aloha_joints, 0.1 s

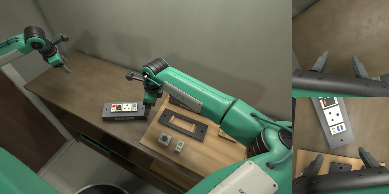R joints 91 34 -94 105 -89 75 -41, 564 -74 98, 5 20 -98, 93 35 11, 93. L joints 57 69 -48 117 67 -95 4, 557 408 147, 33 10 -94, -55 -79 -28, 61. Torso joints 583. Base. Camera 195 -291 635, 56 34 -76, 48 -88 -4
[1.002, 1.198, -0.835, 2.045, 1.170, -1.653, 0.071, 0.55, 1.589, 0.597, -1.645, 1.837, -1.555, 1.301, -0.707, 0.84, 0.583, 0.000, 0.000, 0.000]

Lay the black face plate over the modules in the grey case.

[1.008, 1.197, -0.832, 2.044, 1.175, -1.660, 0.069, 0.55, 1.650, 0.671, -1.706, 1.909, -1.654, 1.303, -0.596, 0.92, 0.580, 0.000, 0.000, 0.000]
